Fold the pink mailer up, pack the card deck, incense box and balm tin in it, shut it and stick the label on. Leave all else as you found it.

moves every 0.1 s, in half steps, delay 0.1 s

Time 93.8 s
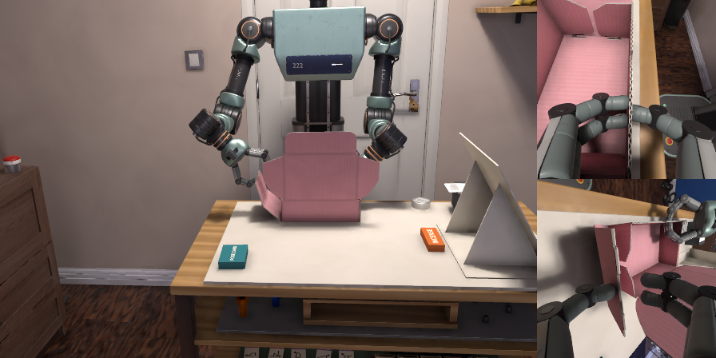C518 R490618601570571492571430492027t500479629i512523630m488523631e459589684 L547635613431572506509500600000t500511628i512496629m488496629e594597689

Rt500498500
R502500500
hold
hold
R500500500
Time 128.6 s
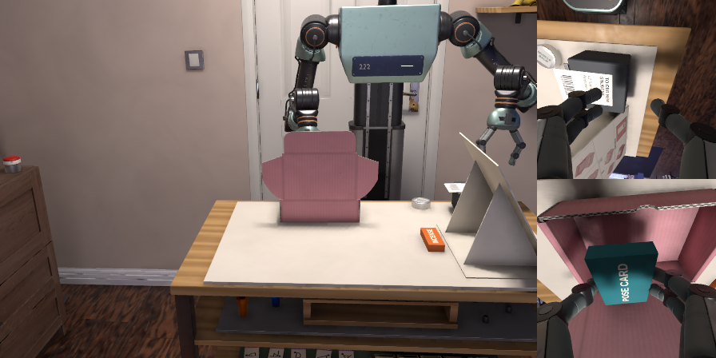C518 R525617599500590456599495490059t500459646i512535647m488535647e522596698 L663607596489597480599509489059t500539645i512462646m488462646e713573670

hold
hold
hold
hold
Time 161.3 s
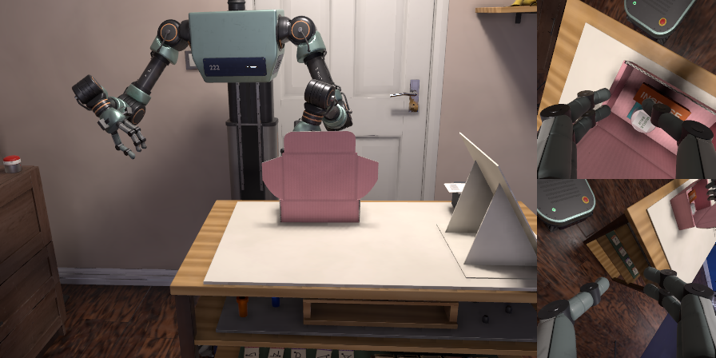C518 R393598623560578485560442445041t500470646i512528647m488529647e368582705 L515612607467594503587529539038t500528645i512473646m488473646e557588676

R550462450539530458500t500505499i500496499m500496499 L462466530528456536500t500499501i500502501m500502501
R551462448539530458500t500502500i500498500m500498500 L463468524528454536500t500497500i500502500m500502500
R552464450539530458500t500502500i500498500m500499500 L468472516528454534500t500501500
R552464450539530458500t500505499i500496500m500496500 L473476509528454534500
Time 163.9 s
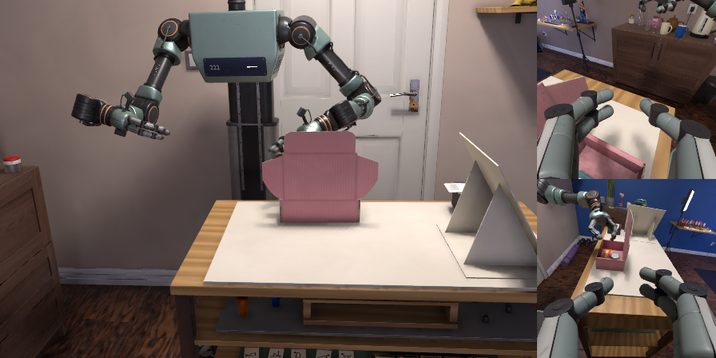C518 R420579597594530484490480403031t500475646i512524647m488524647e386579681 L502598605412538472470500595032t500525645i512476646m488476646e584577695

B501545499
B501554499
B501560500
B501566500
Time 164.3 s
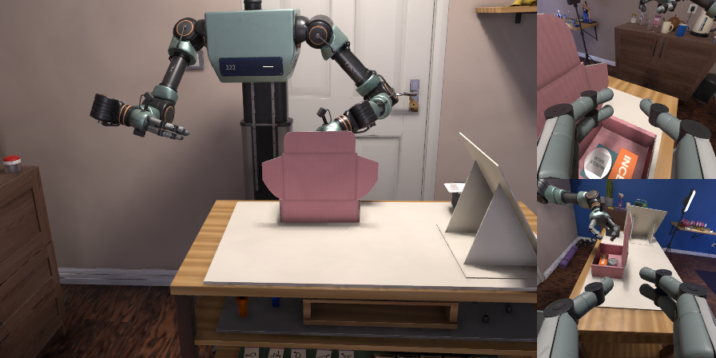C518 R434579594594530484489480403031t500475646i512524647m488524647e403579677 L516598601412538472470500595032t500525645i512476646m488476646e601577691

B501568499
B501569499
B501566499
B501563500
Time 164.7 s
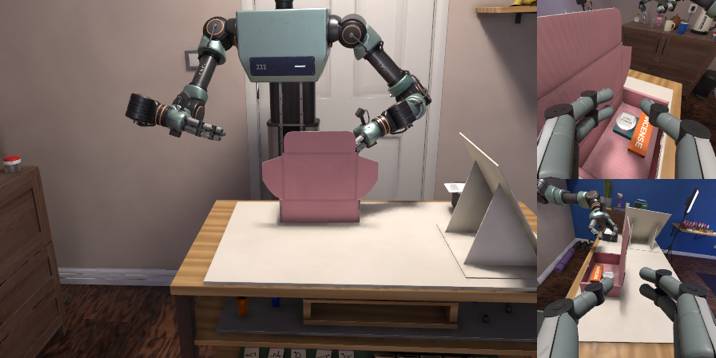C518 R464579587594530483489480403031t500475646i512524647m488524647e430579672 L547598595412538472470500595032t500525645i512476646m488476646e628577685

B501555499
B501547500
B500538500
B500527500
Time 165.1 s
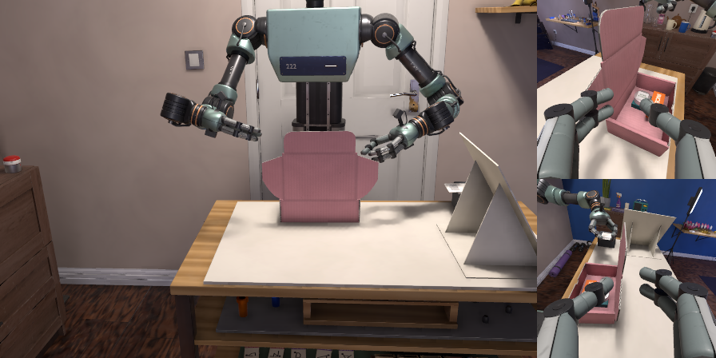C518 R489579582594531483489480403031t500475646i512524647m488524647e454579667 L571598589411537472470500595032t500525645i512476646m488476646e652577680

B500517499
hold
hold
hold
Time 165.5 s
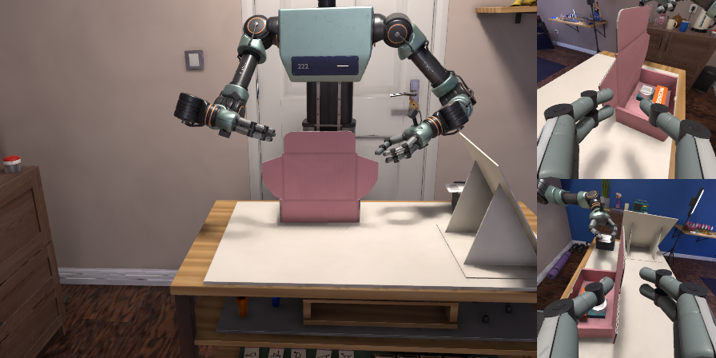C518 R496579580594531483489480403031t500475646i512524647m488524647e462579665 L578598588411537473470500595032t500525645i512476646m488476646e660577678

hold
hold
hold
hold
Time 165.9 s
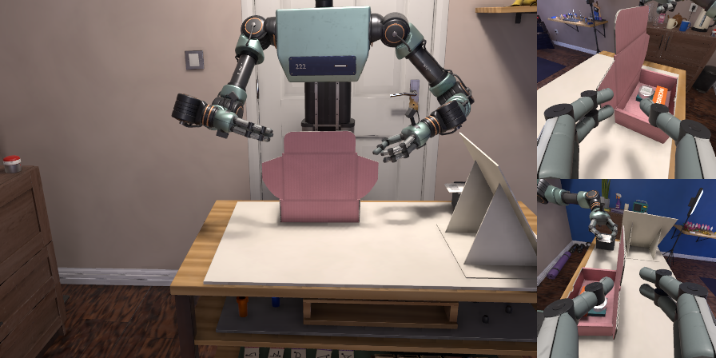C518 R495579581594530483489480403031t500475646i512524647m488524647e462579665 L577598588412538472470500595032t500525645i512476646m488476646e659577678

hold
hold
R510498501500498500500 L501498478
R522500499 L503498454500498500500
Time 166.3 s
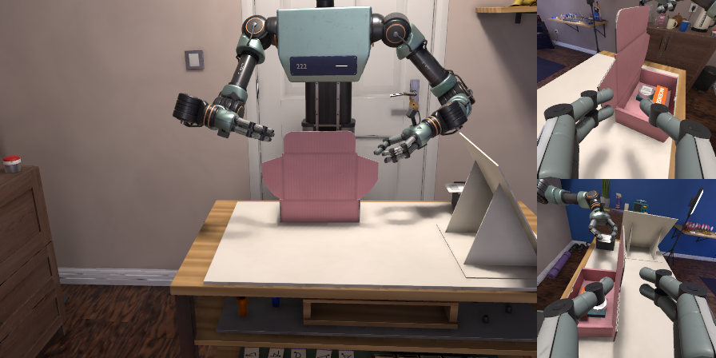C518 R495579581594530483489480403031t500475646i512524647m488524647e462579665 L578598588412538472470500595032t500525645i512476646m488476646e659577678

R518500498500498500500 L505498444
L504498452500498500500
L501498474
hold
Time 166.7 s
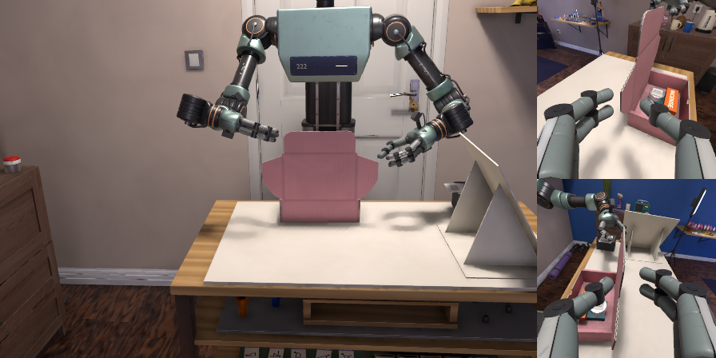C518 R499579580594530484490480402031t500475646i512524647m488524647e464580664 L578598578412538472469500595032t500525645i512476646m488476646e653581671

hold
hold
hold
L500498500
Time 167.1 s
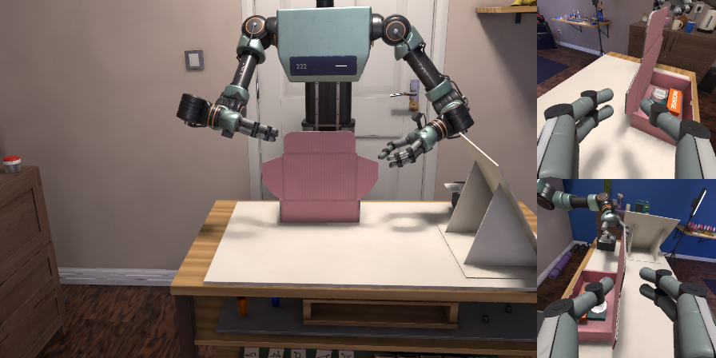C518 R498579580594530484490480402031t500475646i512524647m488524647e464580664 L578598577412538472469500595032t500525645i512476646m488476646e652582670

R500498500
R500498500
hold
hold
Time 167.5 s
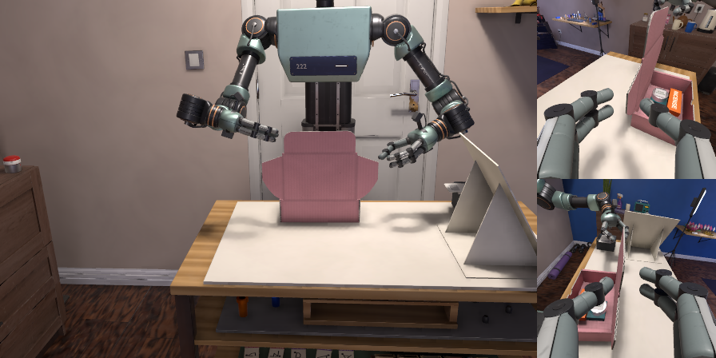C518 R498579580594530484490480402031t500475646i512524647m488524647e464579664 L578598576412538471469500595032t500525645i512476646m488476646e652582670

R522504501510500499500t500504500i500495500m500495500 L480506500t500496500i500504500m500504500
R545512497523500497500t500503499i500497499m500497499 L460516495t500495500i500505500
R555514496527500497500t500506498i500495498m500495498 L451520492m500504500
R545510497522500499500t500501500i500498500m500499500 L459516491t500497499
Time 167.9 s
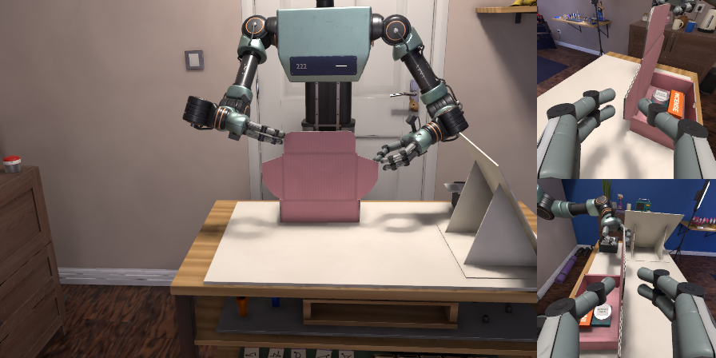C518 R504581579595530488490490401026t500478645i512521647m488521647e467580663 L573600576412537471469500595025t500522645i512479646m488479646e647585669

R528504499514500500500t500504499i500497499m500497499 L474508497t500499500
Rt500500501i500500501m500500501 Lt500497499i500502499m500502499
Rt500502500i500499500m500499500 Lt500501500i500499500m500499500
Rt500498501i500501501m500501501 Lt500500501i500500501m500500501
